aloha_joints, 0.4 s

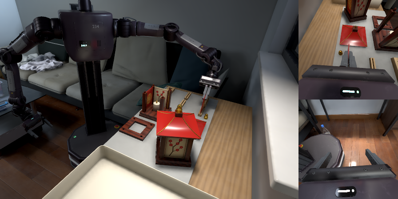R joints -43 48 -28 61 3 53 -166, 102 -364 523, 58 58 -57, 71 -71 0, 110. L joints 92 62 -122 45 -30 62 -129, 603 509 874, 44 -60 -67, -80 -60 0, 2. Torso joints 663. Base. Camera 1232 -169 1338, -77 40 -50, 44 90 5
[1.611, 1.086, -2.134, 0.779, -0.525, 1.086, -2.253, 0.02, -0.748, 0.834, -0.497, 1.072, 0.045, 0.923, -2.899, 1.00, 0.663, 0.000, 0.000, 0.000]

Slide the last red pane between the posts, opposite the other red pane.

[1.685, 1.099, -2.169, 0.809, -0.571, 1.083, -2.263, 0.00, -0.747, 0.834, -0.497, 1.071, 0.045, 0.923, -2.899, 1.00, 0.663, 0.000, 0.000, 0.000]
